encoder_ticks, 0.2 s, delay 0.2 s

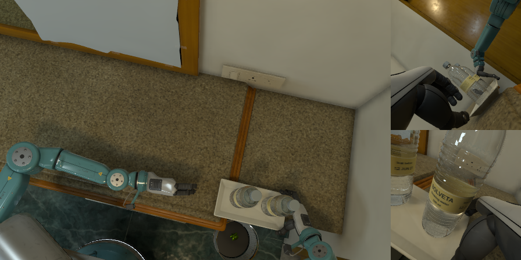R joints 96 94 -74 61 136 -69 -37, 508 -623 752, 3 42 -91, 100 3 5, 96, tips 14 -22 117, 22 115 119, 5 112 121. L joints 117 -5 -97 90 -6 -14 89, 505 -305 833, 21 -72 -67, 1 68 -73, 23, tips 15 -28 124, 21 -66 125, 4 -66 125. Torso joints 30. Camera 412 -348 1900, 26 6 -96, 23 -97 0
3143,3123,1207,2738,3599,1260,1631,96,14,-22,117,22,115,119,5,112,121,3378,1992,944,3074,1983,1884,3065,23,15,-28,124,21,-66,125,4,-66,125,30

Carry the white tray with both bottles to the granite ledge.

3134,3087,1198,2649,3628,1235,1576,96,13,-14,120,20,95,125,5,105,123,3426,2068,947,3139,2019,1902,3068,23,15,-27,124,20,-66,125,4,-65,125,30
